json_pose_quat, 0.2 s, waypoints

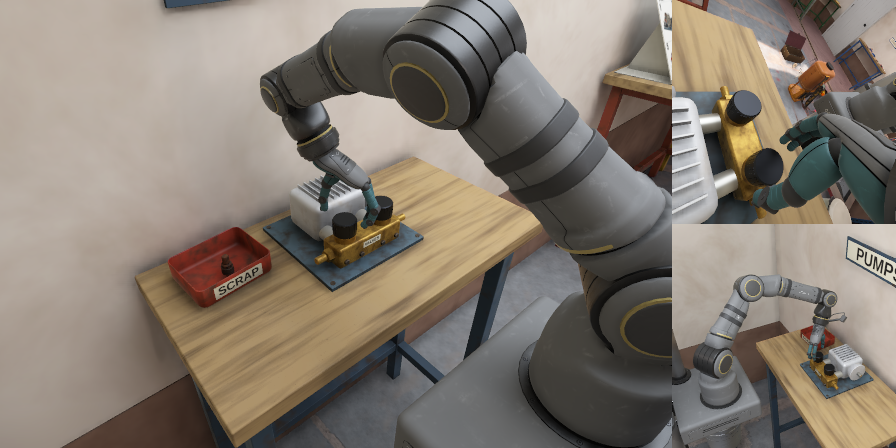R 466 13 924, 12 6 -99, -86 -49 -13, 61, tips 13 3 104, 18 76 105, 4 76 105. Base. Camera 15 385 1325, 64 -50 -59, -62 -78 -1
{"arm": {"position": [0.466, 0.013, 0.924], "rotation": [0.057, -0.863, 0.501, -0.035], "gripper": 0.061, "thumb": [0.013, 0.003, 0.104], "index": [0.018, 0.076, 0.105], "middle": [0.004, 0.076, 0.105]}, "base": [0.000, 0.000, 0.000]}

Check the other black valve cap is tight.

{"arm": {"position": [0.441, 0.017, 0.964], "rotation": [0.043, -0.918, 0.394, -0.028], "gripper": 0.060}}
